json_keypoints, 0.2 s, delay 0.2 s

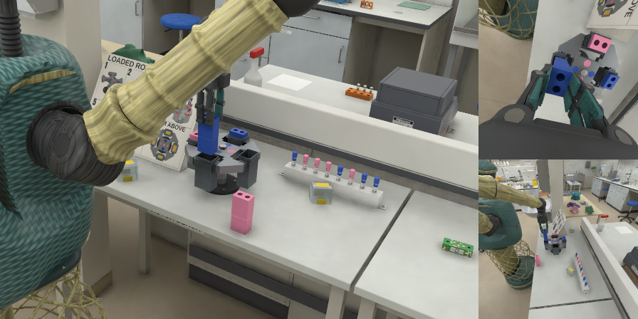R 525 -129 261, 0 0 -100, 98 21 0, 32. Base. Camera -518 -1110 881, 68 56 -46, 66 -74 7
{"arm": {"points": [524.9, -129.1, 381.4, 499.7, -134.3, 261.3, 550.8, -123.6, 261.5]}, "base": [0.0, 0.0, 0.000]}

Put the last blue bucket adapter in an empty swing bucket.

{"arm": {"points": [523.0, -131.8, 373.2, 502.5, -135.9, 253.1, 544.1, -127.5, 253.3]}, "base": [-0.2, 0.0, 0.000]}
